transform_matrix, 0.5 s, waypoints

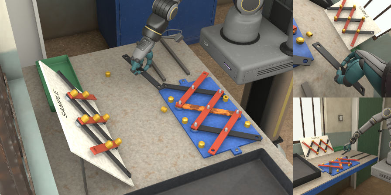R 510 106 44, 0 -1 -100, 95 32 0, 4, tips 15 24 91, 15 51 91, 4 30 60. Base. Camera 907 1035 830, -31 -68 -66, -92 40 2
matrix: -0.318 0.948 -0.002 0.510 0.948 0.318 -0.007 0.106 -0.006 -0.005 -1.000 0.044; gripper: 0.004; thumb: 0.015 0.024 0.091; index: 0.015 0.051 0.091; middle: 0.004 0.030 0.060
base: 0.000 0.000 0.000

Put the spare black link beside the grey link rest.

matrix: -0.831 0.556 -0.001 0.443 0.556 0.831 -0.003 0.100 -0.001 -0.003 -1.000 0.046; gripper: 0.000; thumb: 0.016 0.039 0.084; index: 0.018 0.039 0.083
